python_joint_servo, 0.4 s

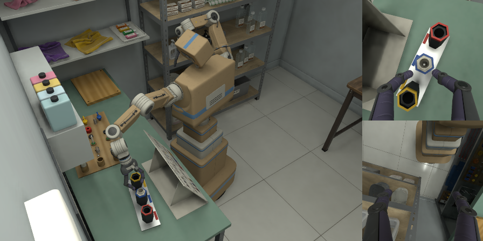R joints 144 18 -97 108 -83 47 90, 314 -146 238, 0 0 -100, 0 100 0, 126, tips 0 -74 146, 0 74 147. L joints 33 129 -101 61 -63 41 -59, -199 738 133, -39 -2 -92, -3 100 0, 40, tips 0 28 146, 0 -28 147. Torso joints 349. Base. Camera -976 1237 1400, 50 -53 -68, -73 -68 -1
right.servo_j([2.517, 0.318, -1.694, 1.889, -1.456, 0.828, 1.568])
right.gripper.move(0.126)
right.move_thumb(0.000, -0.074, 0.146)
right.move_index(0.000, 0.074, 0.147)
left.servo_j([0.576, 2.251, -1.766, 1.061, -1.097, 0.715, -1.031])
left.gripper.move(0.040)
left.move_thumb(0.000, 0.028, 0.146)
left.move_index(0.000, -0.028, 0.147)
torso.move(0.349)
base.move(0.000, 0.000, 0.000)

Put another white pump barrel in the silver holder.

right.servo_j([2.517, 0.317, -1.693, 1.888, -1.456, 0.829, 1.569])
left.servo_j([0.526, 2.381, -1.442, 1.397, -1.192, 0.610, -0.857])
left.gripper.move(0.041)
left.move_thumb(0.000, 0.029, 0.146)
left.move_index(0.000, -0.029, 0.147)
